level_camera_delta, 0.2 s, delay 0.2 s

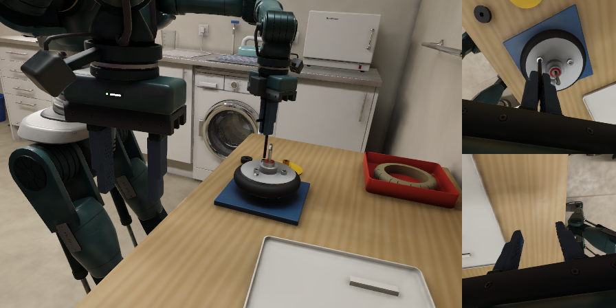R -101 178 322, -1 100 0, -98 -1 19, 49. L 93 219 687, -1 100 0, 52 0 -85, 5. Base. Camera 371, 2 38 92, 100 -6 0

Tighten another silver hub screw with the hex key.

R500500500 L503500498500393501495 B500500500
